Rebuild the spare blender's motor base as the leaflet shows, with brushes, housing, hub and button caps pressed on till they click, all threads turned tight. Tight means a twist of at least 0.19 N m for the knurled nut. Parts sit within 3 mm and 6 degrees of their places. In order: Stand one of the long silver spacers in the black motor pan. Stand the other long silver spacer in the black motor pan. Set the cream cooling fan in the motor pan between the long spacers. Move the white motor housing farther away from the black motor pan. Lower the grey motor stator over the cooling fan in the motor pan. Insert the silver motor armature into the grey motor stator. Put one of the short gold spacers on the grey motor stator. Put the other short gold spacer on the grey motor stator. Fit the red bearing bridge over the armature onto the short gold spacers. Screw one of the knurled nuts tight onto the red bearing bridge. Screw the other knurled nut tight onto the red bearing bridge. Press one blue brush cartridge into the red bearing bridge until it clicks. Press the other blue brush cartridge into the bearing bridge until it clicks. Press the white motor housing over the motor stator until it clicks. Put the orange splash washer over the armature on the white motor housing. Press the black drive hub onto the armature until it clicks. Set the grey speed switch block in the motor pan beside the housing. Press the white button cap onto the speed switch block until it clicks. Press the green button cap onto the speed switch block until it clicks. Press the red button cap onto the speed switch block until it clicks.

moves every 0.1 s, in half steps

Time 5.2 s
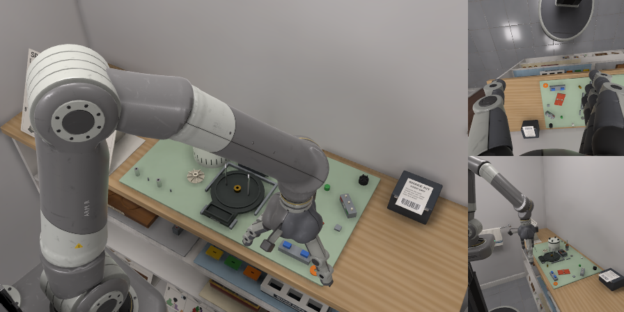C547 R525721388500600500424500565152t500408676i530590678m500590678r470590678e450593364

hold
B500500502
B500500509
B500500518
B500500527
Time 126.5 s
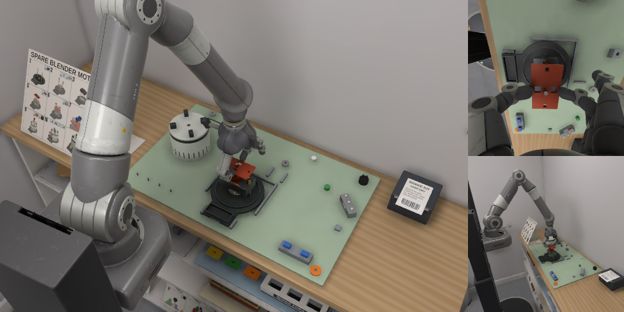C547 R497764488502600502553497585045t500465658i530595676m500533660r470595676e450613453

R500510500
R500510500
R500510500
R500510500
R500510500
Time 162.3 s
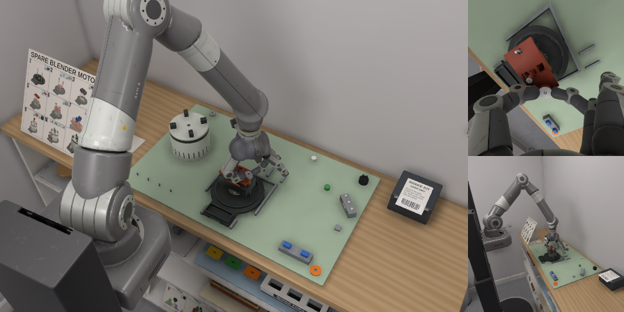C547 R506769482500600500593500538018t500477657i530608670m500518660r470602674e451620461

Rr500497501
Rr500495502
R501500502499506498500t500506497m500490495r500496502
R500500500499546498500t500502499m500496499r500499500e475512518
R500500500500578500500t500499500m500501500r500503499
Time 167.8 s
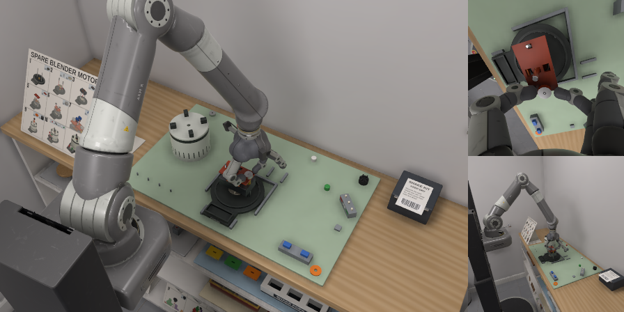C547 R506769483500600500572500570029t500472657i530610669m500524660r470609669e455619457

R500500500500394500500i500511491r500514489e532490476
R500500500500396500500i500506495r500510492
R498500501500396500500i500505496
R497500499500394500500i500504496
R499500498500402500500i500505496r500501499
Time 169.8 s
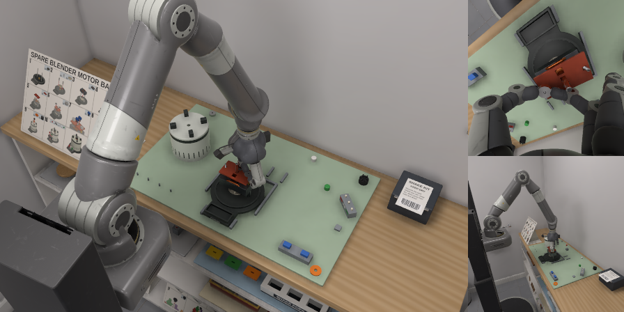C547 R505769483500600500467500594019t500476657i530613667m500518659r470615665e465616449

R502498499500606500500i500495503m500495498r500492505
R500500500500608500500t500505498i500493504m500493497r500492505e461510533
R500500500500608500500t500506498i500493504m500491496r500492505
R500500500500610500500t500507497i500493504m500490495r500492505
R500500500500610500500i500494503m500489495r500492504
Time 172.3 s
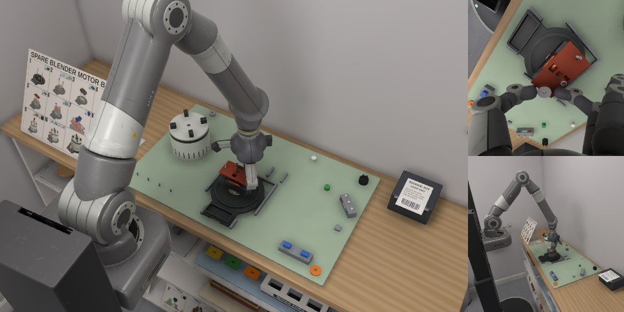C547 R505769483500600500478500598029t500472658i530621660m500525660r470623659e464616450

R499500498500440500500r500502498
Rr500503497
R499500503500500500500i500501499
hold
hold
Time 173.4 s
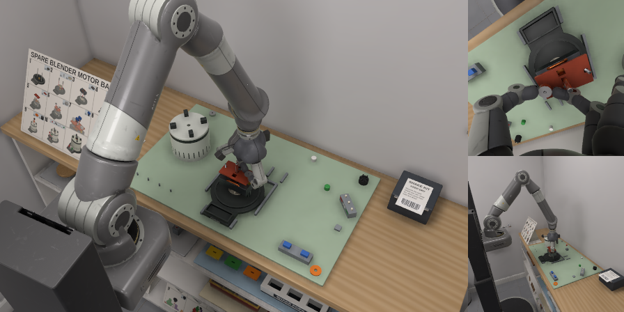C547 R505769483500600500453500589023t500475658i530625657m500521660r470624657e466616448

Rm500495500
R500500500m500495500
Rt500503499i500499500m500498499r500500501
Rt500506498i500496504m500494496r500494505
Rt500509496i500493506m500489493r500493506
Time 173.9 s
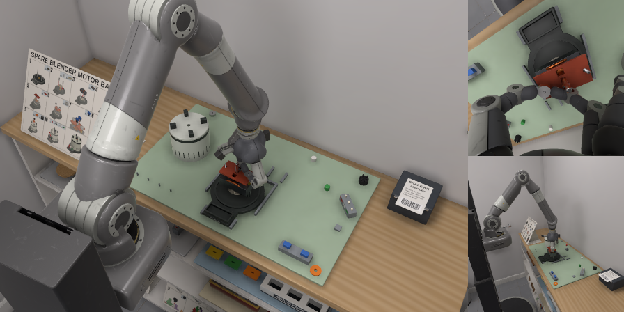C547 R505769483500600500453500588021t500474658i530623658m500517660r470624658e466616448

Rt500509496i500492506m500488493r500490509
R500498500500524500500t500509497i500492506m500487494r500494505
R500498500500568500500i500492506r500495504
R502498499500600500500i500492505m500487494r500495503
R502500499500608500500i500492505
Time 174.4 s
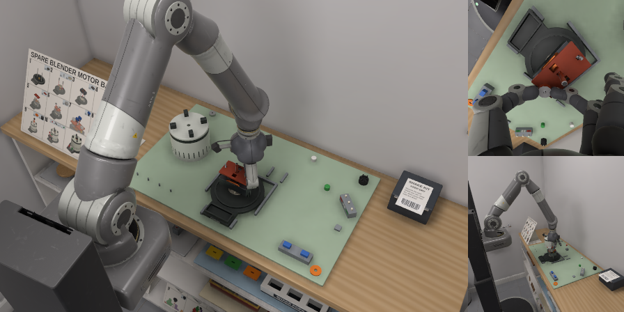C547 R506769483500600500497500600018t500476658i530611668m500517660r470610669e462616451

R500500500500608500500i500492505e460510532
R500500500500608500500i500492505
R500500500500608500500i500492505r500504497
R500500500500608500500i500493503
R500500500500584500500
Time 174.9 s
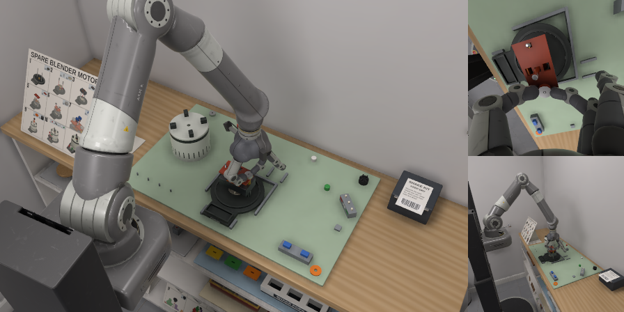C547 R506769482500600500585500553018t500476658i530599675m500517660r470602674e453620460

R498498501500540500500
Ri500497501
hold
R499500503
R498500501499522498500t500504498i500501500m500493497r500503498
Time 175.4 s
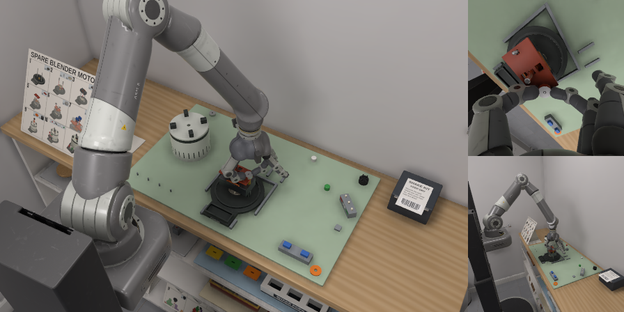C547 R506769482500600500593500537018t500476658i530595676m500517660r470601674e451620461

R500500500499568498500t500500501m500499500r500501500e468516524
R500500500500570500500t500498500m500501500
R499500503500530500500t500497500m500503500
R500500500500476500500t500496499m500503499
R500500500500426500500t500496499i500508496m500506499r500507496
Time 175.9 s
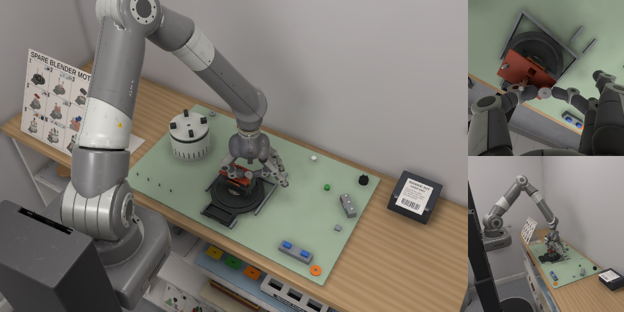C547 R506769483500600500600500502023t500474658i530596676m500520660r470602674e447622464

R500500500500400500500t500499500i500517490m500506500r500513491
R500500500500394500500i500519489m500504500r500511492
R500500500500394500500i500518488r500510493e533486473
R498498501500394500500t500501500i500512491r500512491
R498500501500394500500i500507494r500510492
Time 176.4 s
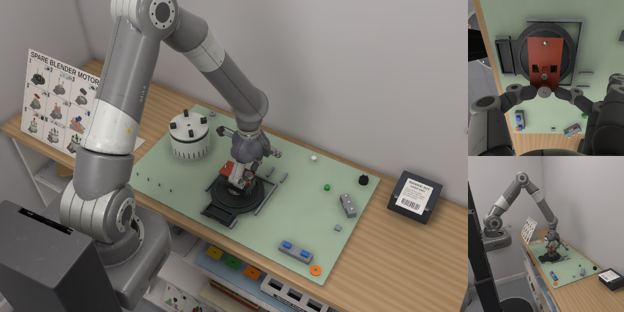C547 R506769483500600500556500583031t500472658i530618663m500526660r470616664e457618456

R499500498500394500500i500504496
R499500498500396500500i500503497r500504496
R497500499498396501500r500502498
R498500501500420500500
R501498502500462500500r500504497
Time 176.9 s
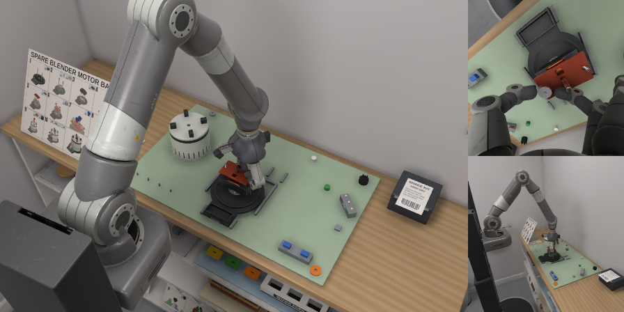C547 R505769483500600500456500590030t500472658i530624657m500526660r470622659e466616448

hold
Rr500502498
hold
Rt500505500m500495500
hold
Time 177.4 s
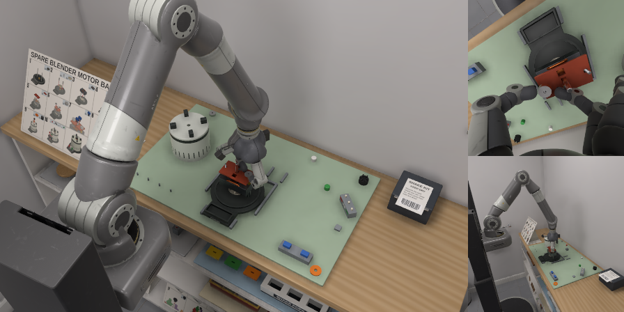C547 R505768483500600500453500588029t500473658i530624657m500525660r470625657e466616448

Rm500495500
Rt500498500m500495500
Rm500495500
Rt500500499m500498499r500499501
Rt500505498i500495504m500494497r500495505
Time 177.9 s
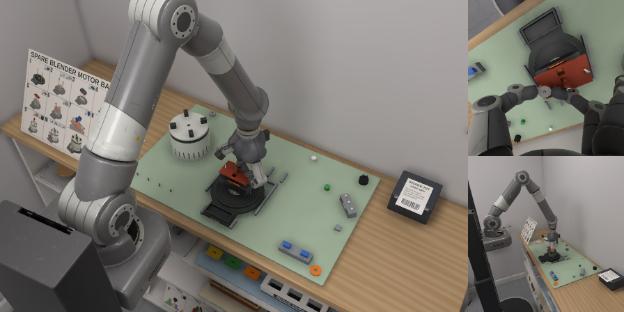C547 R505768483500600500453500588022t500474658i530624657m500519660r470625657e466616448

Rt500507497i500493506m500493495r500493506
R500500500500526500500t500504499i500492506m500496498r500493506
R500500500500570500500t500504499i500492506m500495498r500492506e478504521
R500500500500600500500t500505499i500492506m500494498r500492506
R500500500500608500500i500492505m500493497r500492506
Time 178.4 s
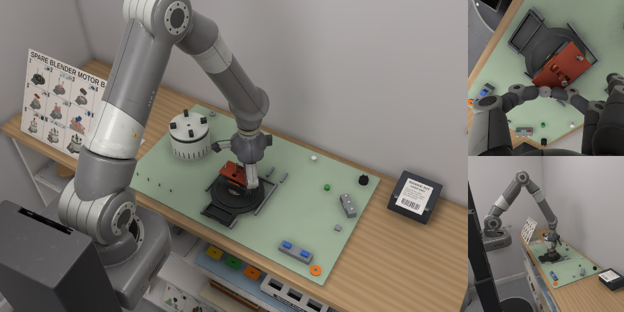C547 R506768483500600500497500600020t500476657i530614665m500519660r470614666e462616451

R500500500500608500500t500506498i500492505m500491496r500492505e462510531
R500500500500608500500t500507497i500492505m500490495r500492505
R500500500500608500500t500507497i500492505m500489495
R500500500500608500500t500508497i500492504m500487494r500494503
R500500500499584498500i500491504
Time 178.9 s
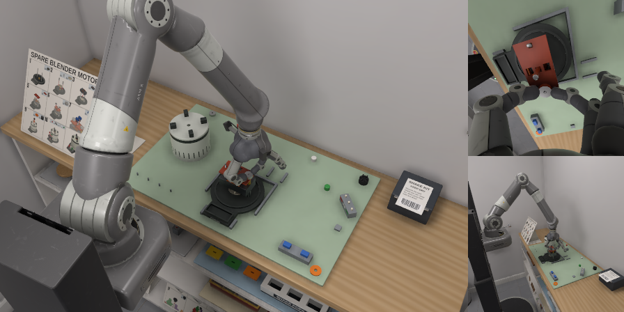C547 R506768482499600500585501553018t500477657i530601673m500518660r470604672e453620459

R501500502499540498500t500509497i500493503r500496502
Rt500509496r500495502
hold
hold
R501500502500544500500t500504498m500493497r500500501e478510516
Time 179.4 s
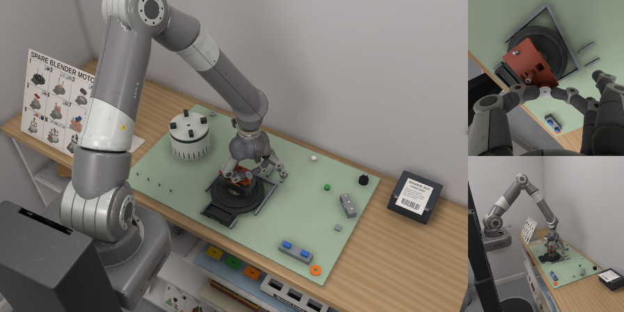C547 R506768482500600500593500537018t500477658i530595676m500518660r470596675e450620461

R500500500500582500500t500500501i500501500m500499500r500503499
R501500502500554500500t500498500m500501500
R501502502500504500500t500497500m500502500
R501502502500450500500t500496499i500499500m500503499
R500500500500410500500t500496500i500501499m500505499r500502499
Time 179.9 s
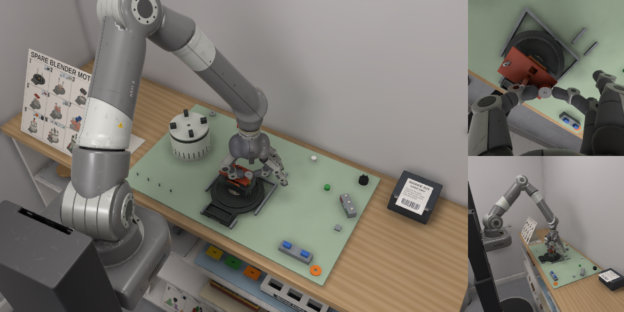C547 R506769483500600500599500516024t500474658i530596676m500521660r470599675e448622463

R500500500500396500500t500498500i500508496r500507496
R500500500500394500500i500518490m500503500r500515491
R500500500500394500500i500520488r500516490
R498498501500394500500t500501500i500518488r500515490e532488471
R498500501500394500500i500511492r500510492
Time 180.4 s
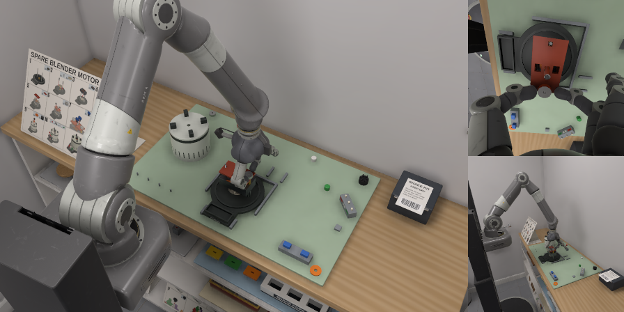C547 R506769483500600500538500592030t500472658i530616664m500525660r470617664e458617455

R498500501500394500500i500508494
R500500500500394500500r500505496
R499500498500402500500r500505496
R499498498500440500500
R500498500
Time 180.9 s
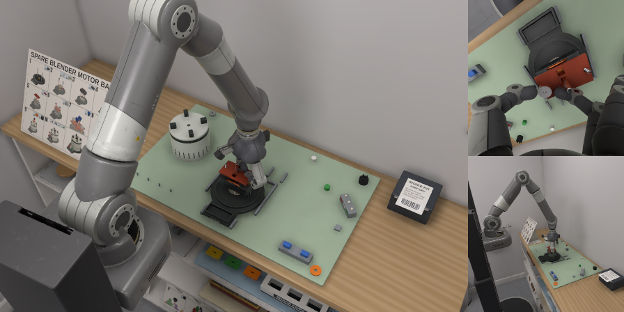C547 R506768483501600500453500588029t500473658i530624657m500525660r470623658e466615448

Rr500502498
Ri500500499
Rt500504500m500496500r500502498
Rt500505500
Rm500495500
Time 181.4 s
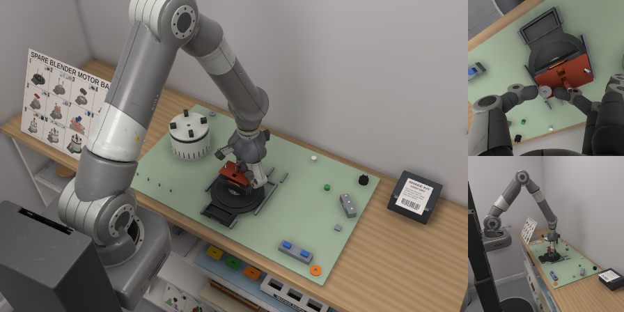C547 R506768483500600500453500588025t500475658i530620661m500522660r470622659e466616448

Rt500499500m500496500
Rt500498500m500496500
Rt500501499m500498499
Rt500505498i500502498m500494497r500499500
Rt500509496i500498501m500490494r500495504
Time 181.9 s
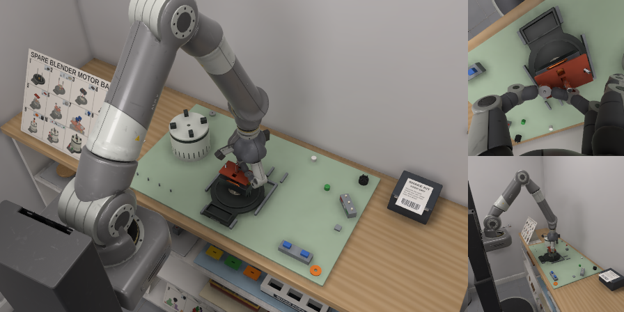C547 R505768483500600500453500588021t500475658i530619662m500519660r470621660e466616448

R500500500500506500500i500495504m500489494r500493506
R500500500500546500500t500509497i500495504m500488495r500494505e483504517
R500500500500588500500i500496503r500495503
R501500502500606500500t500508497r500495503
R501500502500610500500i500498502
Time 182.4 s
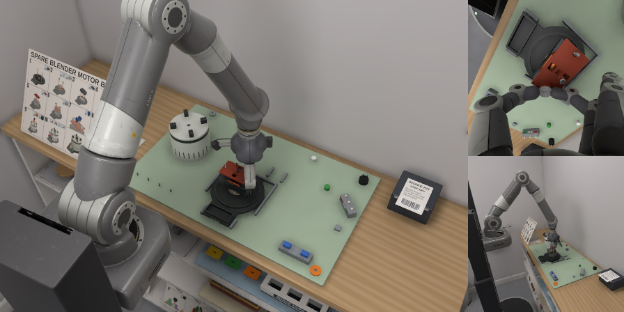C547 R506768483500600500507500600018t500477657i530610669m500518659r470607671e461617452

R500500500500610500500r500502499
R500502500500608500500e461514533
R500502500500608500500i500497502m500488494r500504497
R501500502500600500500i500495503
R501500502500562500500
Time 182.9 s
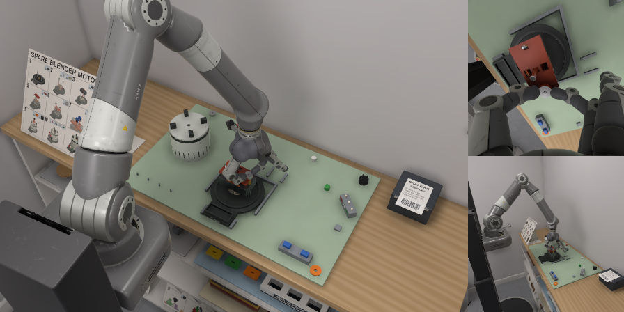C547 R506768482499600500589501546018t500477657i530606671m500518659r470604673e451620460

R501500502499522498500
hold
Ri500498501
R501502502500506500500t500506498m500491496r500505497
R500502500500544500500t500502499i500499500m500497499r500502499
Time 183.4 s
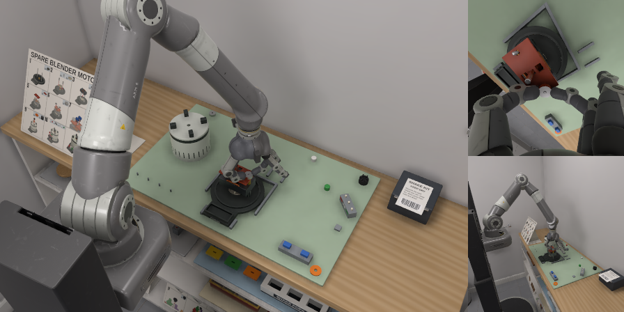C547 R506768482500600500593500536018t500477657i530603673m500518659r470602674e450621462

R500500500500576500500t500499500i500501499m500501500r500501500
R501500502500552500500t500498500i500502499m500502500
R500502500500504500500t500496500m500503500
R502502499500450500500t500495500m500503499r500498501
R500500500500412500500i500504498m500505500r500503499e528484477
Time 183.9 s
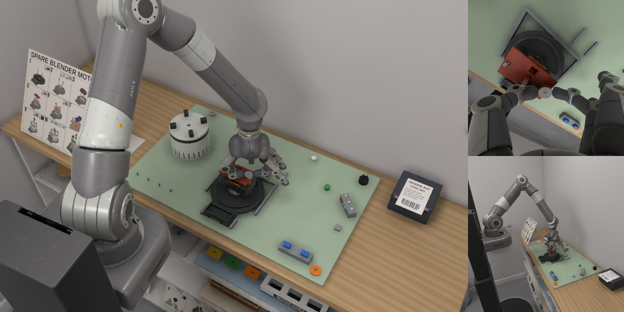C547 R506769483500600500599500516025t500473658i530604672m500521660r470602674e448622463

R500500500500396500500t500499500i500510494r500511493
R498500501500394500500i500512492r500516489
R500498500500394500500i500513490r500511492
R500498500500394500500i500511491r500506495
R498500501500394500500i500505496r500506495
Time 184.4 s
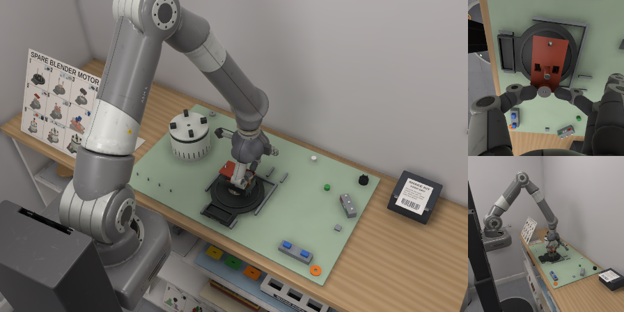C547 R506768483500600500548500588030t500472657i530618663m500525660r470616665e458617455

R498500501500394500500i500505496r500508493e531492474
R500500500500396500500i500504496r500507494
R499500498500402500500
R500500500500440500500i500504497
Ri500505496r500501499
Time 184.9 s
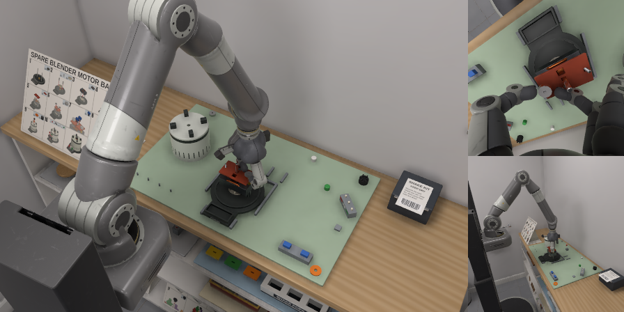C547 R505769483501600500455500590030t500472658i530621660m500525660r470624658e466616448

R498500501500500500500i500503497
hold
Rt500504500m500496500
Rt500505500m500495500
hold
